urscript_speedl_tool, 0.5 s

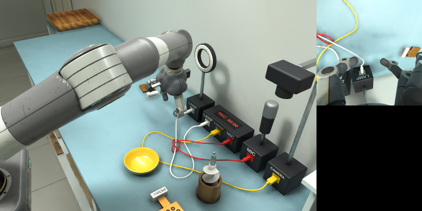R 47 606 874, -1 96 26, -45 -24 86, 62, tips 0 -43 170, 30 124 157, 0 42 174, -30 122 159. Base. Camera 689, 0 57 82, 100 0 0

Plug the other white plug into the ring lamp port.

speedl(in_tool([0.154, 0.122, -0.118, 0.13, -0.50, -0.13]), a=5)
rq_move(140)
set_thumb([0.000, 0.000, 0.000])
set_index([0.000, 0.000, 0.000])
set_middle([0.000, 0.005, 0.003])
set_ring([0.000, 0.000, 0.000])
set_base([0.000, 0.000, 0.000])
